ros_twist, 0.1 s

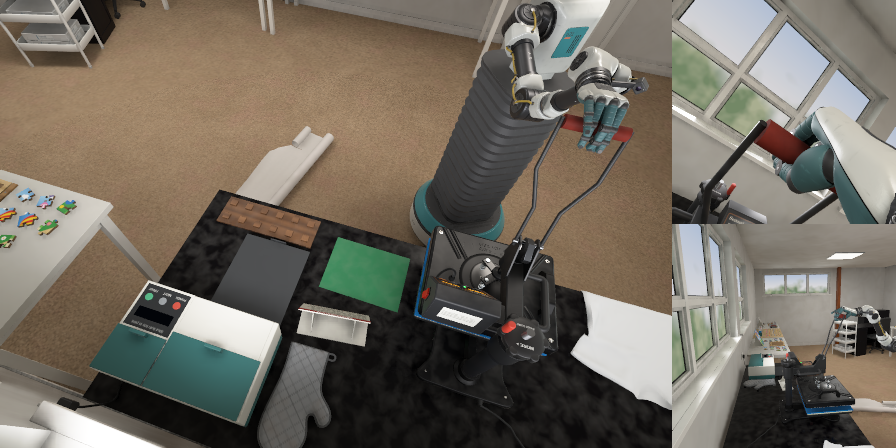R 697 -445 648, 67 -37 -64, 56 -31 77, 0, tips 16 45 121, 20 53 126, 5 45 123, -12 47 122, -28 89 109. Base. Camera 1106 -1094 1124, -54 15 -83, 20 98 4

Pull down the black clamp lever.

twist: {linear: {x: -0.158, y: 0.081, z: -0.107}, angular: {x: 0.00, y: 0.00, z: 0.00}}
gripper: {position: 0.000}
thumb: {thumb_x: -0.009, thumb_y: -0.001, thumb_z: 0.006}
index: {index_x: 0.000, index_y: 0.000, index_z: 0.000}
middle: {middle_x: 0.000, middle_y: 0.000, middle_z: 0.000}
ring: {ring_x: 0.000, ring_y: 0.000, ring_z: 0.000}
little: {little_x: 0.000, little_y: 0.000, little_z: 0.000}
cmd_vel: {linear: {x: 0.000, y: 0.000}, angular: {z: 0.00}}
